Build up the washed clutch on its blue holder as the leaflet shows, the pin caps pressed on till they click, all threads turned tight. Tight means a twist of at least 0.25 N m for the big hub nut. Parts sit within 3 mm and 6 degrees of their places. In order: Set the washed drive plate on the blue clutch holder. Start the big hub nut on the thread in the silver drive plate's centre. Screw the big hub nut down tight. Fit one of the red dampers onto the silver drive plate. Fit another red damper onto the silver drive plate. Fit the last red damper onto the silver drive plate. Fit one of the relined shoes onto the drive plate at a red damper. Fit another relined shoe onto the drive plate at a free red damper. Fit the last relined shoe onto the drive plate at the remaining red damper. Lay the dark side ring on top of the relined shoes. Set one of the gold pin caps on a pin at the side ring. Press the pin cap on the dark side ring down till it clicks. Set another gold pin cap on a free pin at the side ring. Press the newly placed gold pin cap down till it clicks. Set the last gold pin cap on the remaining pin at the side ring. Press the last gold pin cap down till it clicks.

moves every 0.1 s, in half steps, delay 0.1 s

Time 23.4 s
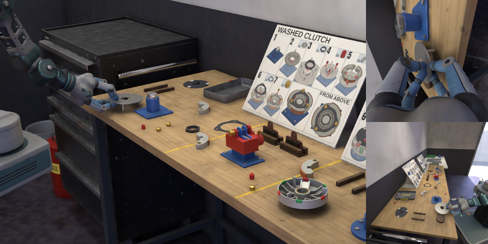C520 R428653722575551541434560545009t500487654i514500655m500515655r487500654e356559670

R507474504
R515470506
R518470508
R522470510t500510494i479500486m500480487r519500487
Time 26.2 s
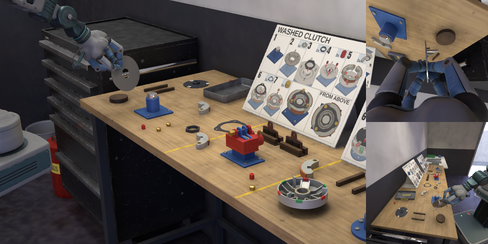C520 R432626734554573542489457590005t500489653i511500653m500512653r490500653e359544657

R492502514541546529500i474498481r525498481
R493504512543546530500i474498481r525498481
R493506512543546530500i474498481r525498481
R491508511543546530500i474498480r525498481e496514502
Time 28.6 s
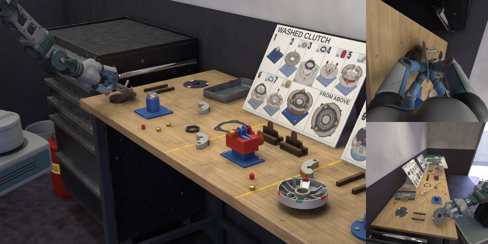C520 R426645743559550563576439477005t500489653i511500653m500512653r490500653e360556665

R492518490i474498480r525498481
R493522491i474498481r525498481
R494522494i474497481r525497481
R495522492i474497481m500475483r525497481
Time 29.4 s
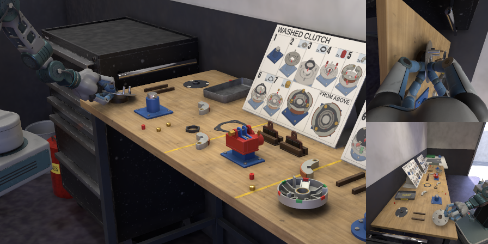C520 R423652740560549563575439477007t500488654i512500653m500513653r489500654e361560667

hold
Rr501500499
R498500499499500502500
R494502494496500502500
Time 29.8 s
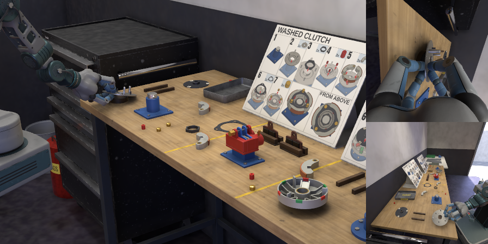C520 R423652740559550563576439477010t500486653i514500654m500515653r486500654e361560667

R492504490495500504500i498500499r502500499
R490506489495500504500t500502499m500498499
R488506486495500504500e492498490
R482504483495500504500r503500498e488494486
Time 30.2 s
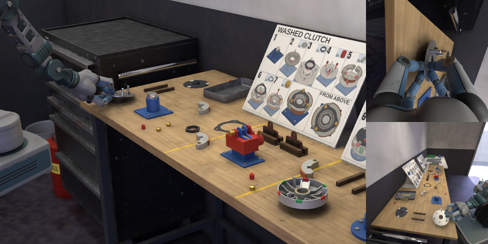C520 R421654738558554561578440479011t500485653i514500654m500515653r486500654e360559666

R480500479495500504500e489490484
R479500476495500504500t500503498i497500499
R483500481r504500498
R490500489m500497499r505500497
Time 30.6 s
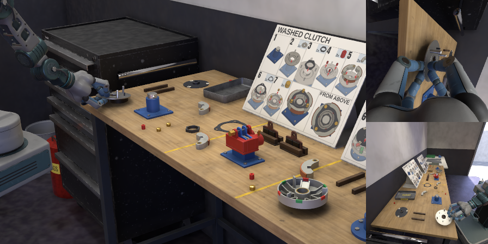C520 R417654734557557560579441481012t500485654i515500654m500515653r486500654e357557663

R497502498499500502500t500504497i496500498
Rt500505497
Rr506500497
Ri495500498r506500496
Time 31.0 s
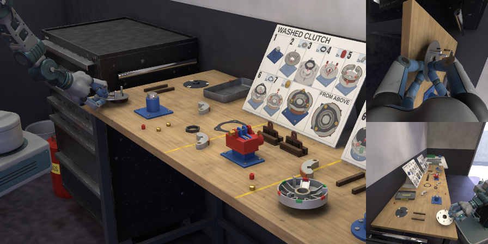C520 R417654733556557560579442481011t500485653i515500654m500515653r486500654e357556663

R502500501t500506497m500496499r507500496
R508498507
R513498513i494500498
R516500516t500506497r508500496
R516498516t500507497
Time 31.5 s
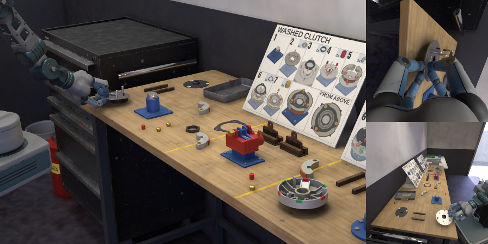C520 R418654735556557560579442481011t500485653i515500654m500515653r486500654e358557664

R516498516t500507496m500496498r508500495
R516500516i493500497r508500495
R516500516m500495498r509500495
R515498514t500500498i501500499m500502499r500500497
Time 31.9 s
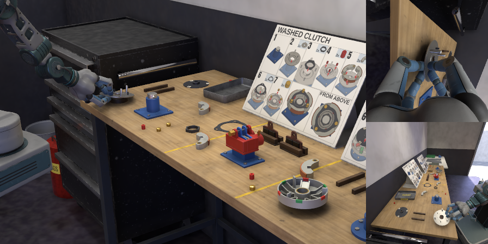C520 R421653738556557560579442481010t500486653i514500654m500515653r487500654e360558665

R508498510t500493500i507500500m500509501r494500499
Rt500488502i512500502m500513503r489500501
Rt500486504i514500503m500514504r487500503
Rt500488504i509500503m500507503r487500503
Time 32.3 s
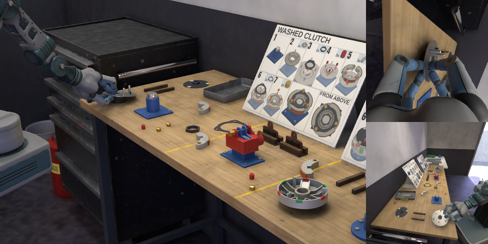C520 R423653740556557560579442481028t500477654i522500655m500524655r479500654e361558666

Rt500495503i505500502r490500503
Rt500499501i499500500m500499500r498500501
Rt500506498i491500497m500491497r509500498
Rt500509496i488500495m500488495r514500495
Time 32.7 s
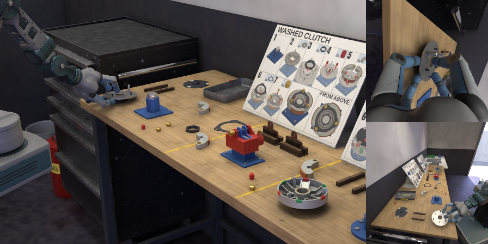C520 R423653740556557560579442481040t500470657i528500657m500529657r469500657e361558666

R499498497t500505498i493500497m500493497r509500497
R498496496t500496501i506500502m500506501r496500501
R494496494t500490503i514500504m500514504r488500504
R492496490t500490503i515500504m500514504r486500504
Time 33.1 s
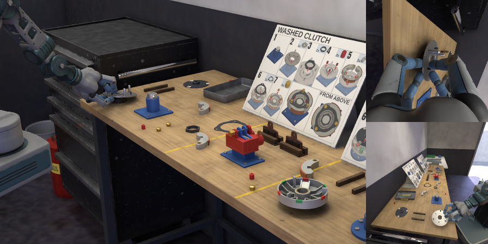C520 R423653740556557560579442481027t500475655i520500654m500521654r477500654e361558666

R489496487t500493501i511500502m500510502r487500502
R488496486t500495500i507500501m500507501r490500501
R482498483r494500500
R483498481m500502500r500500499
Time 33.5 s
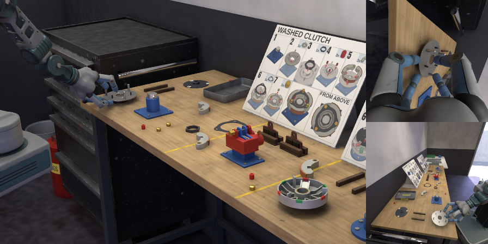C520 R420652737556557560579442481054t500463657i536500657m500536657r460500658e359556664

R489498487r503500499
Ri501500500r503500500
Rr502500500
hold
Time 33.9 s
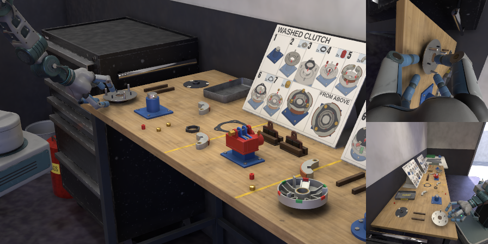C520 R418652735556557560579442481056t500462657i537500658m500537657r462500657e358555663

hold
R500474500495496497500
R502446504485490494500t500494500i506500500m500506500r494500500
R507432509466474487500t500482500i518500500m500518500r482500500
R513438513449460480500t500471500i529500500m500529500r471500500
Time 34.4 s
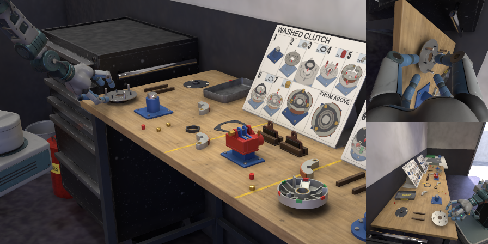C520 R418646735556559559578439487058t500461657i538500658m500538657r461500657e356552660

R517456515443450475500t500465500i536500500m500536500r464500500
R514472515441444477500t500473500i530500500m500530500r471500500e512492503
R514484515442442480500m500519499r482500499
R514492515444440481500i508500499
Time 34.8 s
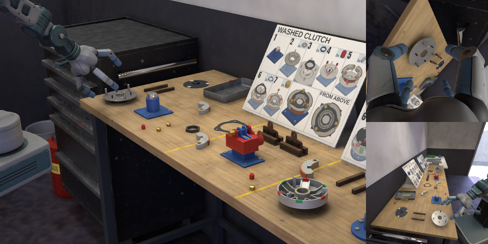C520 R421637738548572551563432537131t500424658i574500658m500574658r426500658e357546658

R514498515447438483500
R514500515451434485500
R515498514453432489500
R517498515454432491500
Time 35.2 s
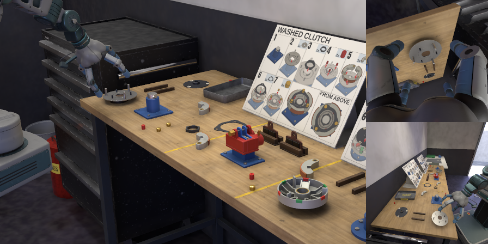C520 R424636741536585538521453586144t500419658i582500658m500582657r419500657e365547665

R516500516456430492500
R514502515459426495500
R514502515462426498500e546524541
R515504514465426500500e547528542
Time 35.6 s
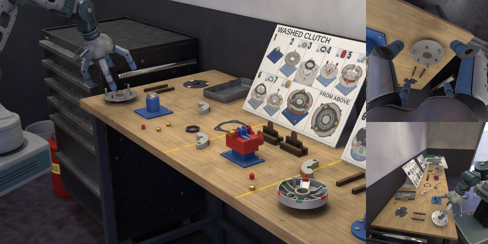C520 R426636743525593526477479595144t500419658i582500658m500582657r419500657e372549671

R514506515467424504500e550530541
R514506515471422506500
R516508516473422510500
R514510515475424511500
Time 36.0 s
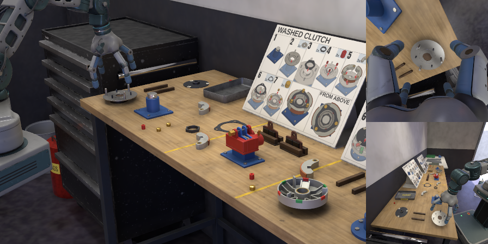C520 R429638747510599511424501565144t500419658i582500658m500582657r419500657e385557682

R513514513480434511500
R509516508487448511500
R505510503494472506500
R502504501
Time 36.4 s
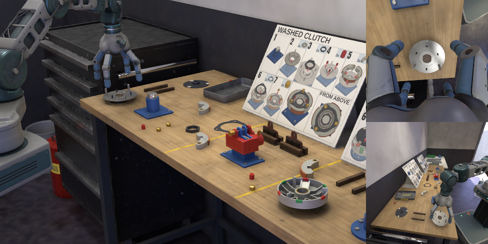C520 R431640748501600500404501529144t500419658i582500658m500582657r419500657e393563687

R497500501500500500500
hold
hold
R502524501
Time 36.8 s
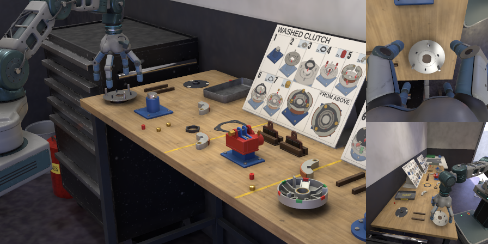C520 R431641749500600500403500525144t500419658i582500658m500582657r419500657e394564688

R500548500
R500562500
R500558500e503524511
R500548500e501524510
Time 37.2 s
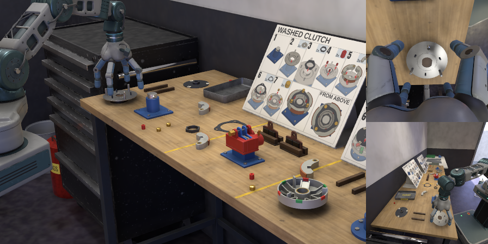C520 R431649749500600500403500526144t500419658i582500658m500582657r419500657e395566689

R500538500
R500520500
hold
hold
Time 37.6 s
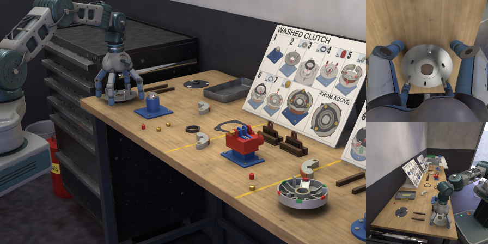C520 R431657749500600500403500526144t500419658i582500658m500582657r419500657e395570690

Rt500505500i494500500m500494500r506500500
Rt500511500i488500500m500488500r512500500
Rt500511500i488500500m500488500r512500500
Rt500511500i488500500m500488500r512500500
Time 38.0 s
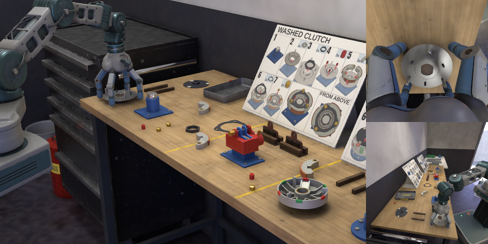C520 R431657749500600500403500526129t500426658i574500658m500575657r426500657e395570690

Rt500506500i496500500m500496500r504500500
Rt500503500i494500501m500494501r507500501
Rt500508500i485500500m500485500r516500500
Rt500514500i476500499m500475499r525500499
R500498500m500477499
R500484500r523500499
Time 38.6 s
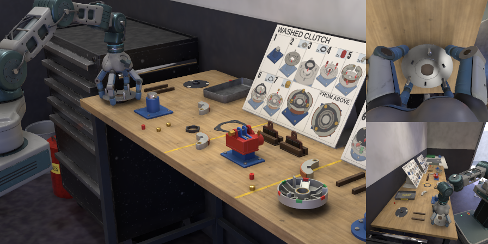C520 R431657749500600500403500526116t500432658i568500658m500568658r433500658e395570690

R501468498
R501460498
R500462500
R499476502
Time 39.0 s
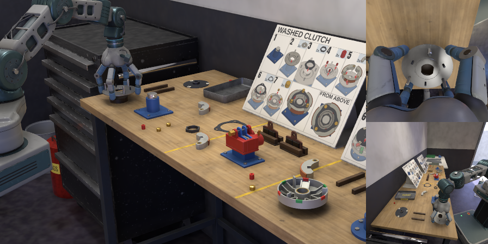C520 R431651749500600500403500526116t500432658i568500658m500568658r433500658e395568689

hold
hold
R504470498
R507442492500498500500
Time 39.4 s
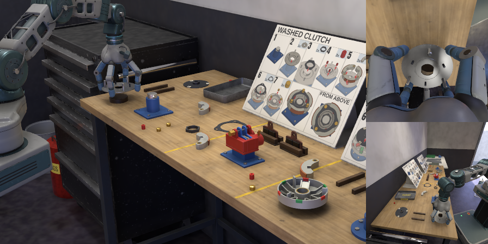C520 R431649749500600500403500526116t500432658i568500658m500568658r433500658e394567689

R522422474500494500500
R539424453499490502500
R558448432499488502500e521470461
R567480421499488502500e524482463
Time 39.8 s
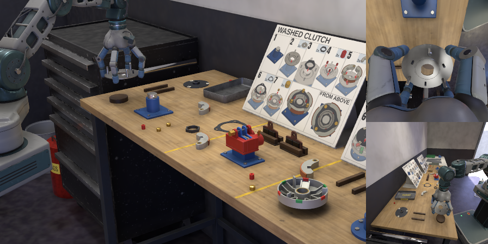C520 R437634742500600500402500520116t500432658i568500658m500568658r433500658e396560685

R552510435497490501500e520490474
R532526461498494499500
R515520483498496499500
R504506493
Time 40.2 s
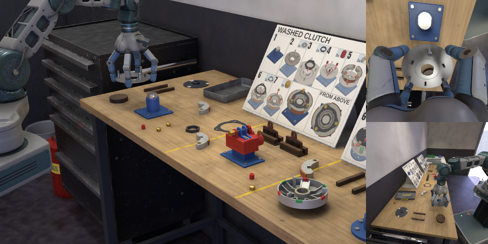C520 R447637730500600499401500514116t500432658i568500658m500568658r433500658e400558678

R498498499
hold
R500498500
R511498490
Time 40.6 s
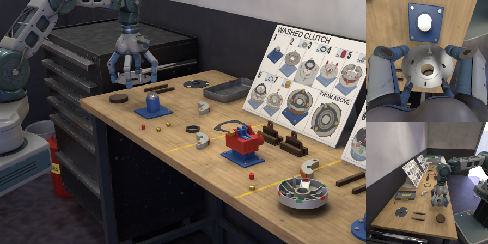C520 R447637730500600498401500514116t500432658i568500658m500568658r433500658e400558679

R526500471
R539502453
R546502441502502501500
R551502437
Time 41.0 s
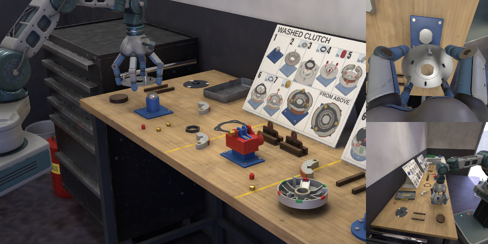C520 R453638723500600499401500514116t500432658i568500658m500568658r433500658e402557676

R554502436
R545510447
R525524469
R507528488
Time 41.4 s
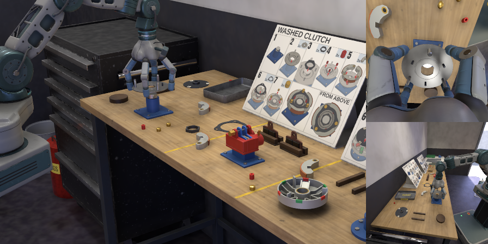C520 R463640712499600499401499514116t500432658i568500658m500568658r433500658e408555670

hold
R500502500
hold
hold
R501500498
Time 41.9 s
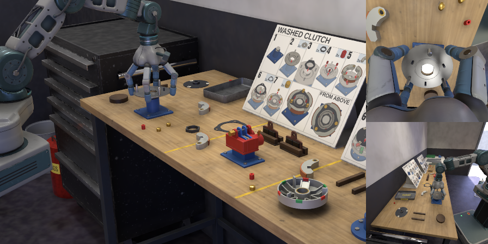C520 R463643711499600499401500514116t500432658i568500658m500568658r433500658e409556670

Rm501477499r522500499
R501502498m501478499
R501504498m501478499
Rm501478499
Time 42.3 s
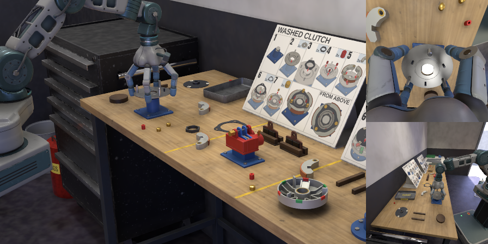C520 R464644711499600499401500514116t500432658i568500658m500568658r433500658e409556670

R501500498m501477499
R500500500m501477499
R498500503m502477499
R499500502m502477499
R500502500m502477499
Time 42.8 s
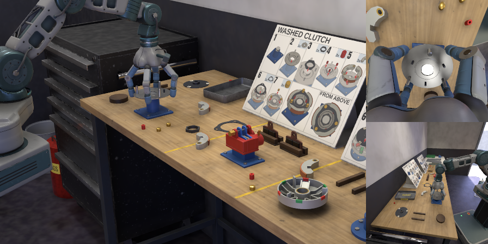C520 R463644711499600499401499515116t500432658i568500658m500568658r433500658e409556670

R501510498m502477499
R501516498m502477499
R500512500m502478499
R500504500m502477499
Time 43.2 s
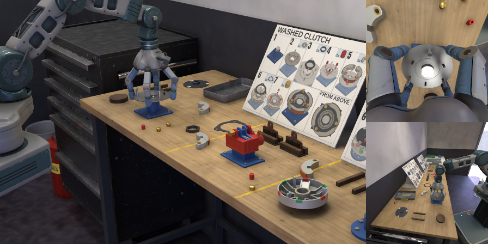C520 R464647711499600499401500514116t500432658i568500658m500568658r433500658e410557671

Rm502477499
Rm502477499
Rm502477499
R500500500t500506500i489500500m501489500r511500500
Rt500500501i501500500m500501500r501500500
Rt500498500i502500500m500502500r498500500
Rt500496500i504500500m500504500r496500500
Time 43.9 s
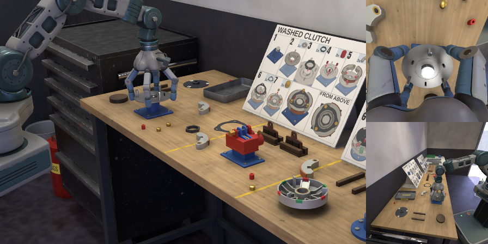C520 R464647711500600499401500514119t500431658i569500658m500569657r432500657e410557671

Rt500490499i510500500m500510500r489500500
Rt500490500i510500500m500510500r489500500
Rt500493500i507500500m500507500r492500500
Rt500498500
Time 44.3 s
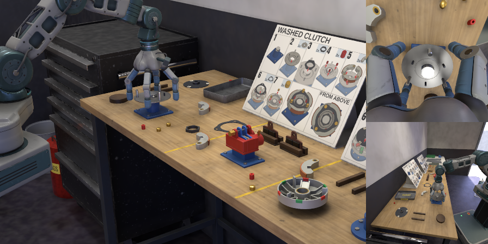C520 R464647711500600499401500514138t500421658i578500658m500578658r422500658e410557671

R500486500e494500499
R500460500e490494497
R503430495507502492500t500511500i489500500m500489500r511500500
R509408484520504482500t500512500
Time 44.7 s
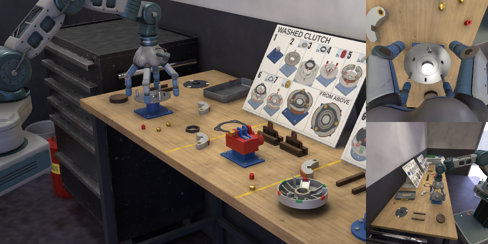C520 R464640711501600501401501515136t500423658i578500658m500578658r422500658e407555669

R519412465535504467500t500511500i489500500m500489500r511500500
R532436442548508454500t500511500i489500500m500489500r511500500
R546460422546512453500t500512500i489500500m500489500r511500500
R559476407533514464500t500511500i489500500m500489500r511500500
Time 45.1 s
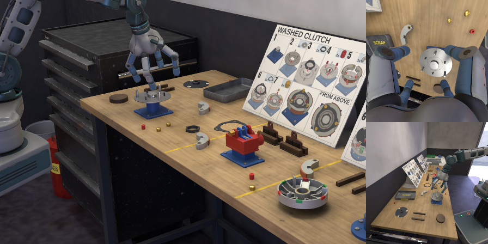C520 R471625700530591529406524524105t500439658i564500658m500563658r436500658e391542652

R571492398515516479500t500512500i489500500m500489500r511500500
R575506396501518491500t500512500i489500500m500488500r512500500
R572520401486518512500t500512500i488500500m500488500r512500500
R572534410470516538500t500512500i488500500m500488500r512500500
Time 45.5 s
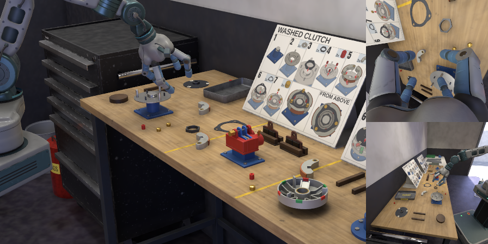C520 R486625679540588527411529536077t500454658i551500658m500550658r450500658e396541646

R564556426463512555500t500511500i487500500m500487500r513500500e641558516
R547582448466510559500t500506500i488500500m500489500r511500500
R526586471473506547500t500503500i494500500m500494500r506500500
R512572488485504526500t500503499i497500499m500497499r503500499
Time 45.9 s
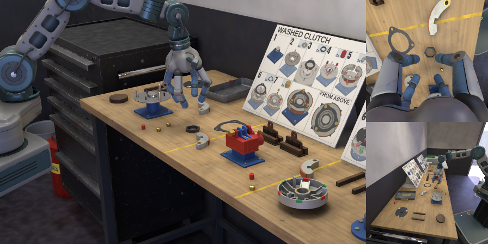C520 R496641667504600503408503538055t500464658i537500658m500537658r462500658e425555650

R502548497495502509500t500501500i498500500m500498500r502500500
R498520499499500502500
Ri499500500m500499500r501500500
hold
